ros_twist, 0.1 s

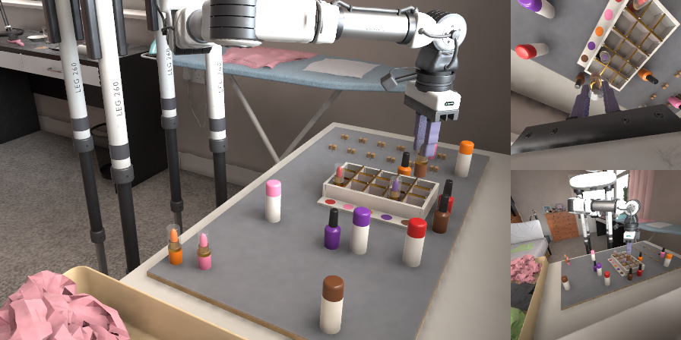R 772 183 173, 1 1 -100, -89 45 0, 23. Base. Camera 1224 -638 540, -69 59 -43, 65 76 0

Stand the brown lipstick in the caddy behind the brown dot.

twist: {linear: {x: 0.001, y: 0.002, z: -0.009}, angular: {x: 0.00, y: 0.00, z: 0.00}}
gripper: {position: 0.018}
cmd_vel: {linear: {x: 0.000, y: 0.000}, angular: {z: 0.00}}
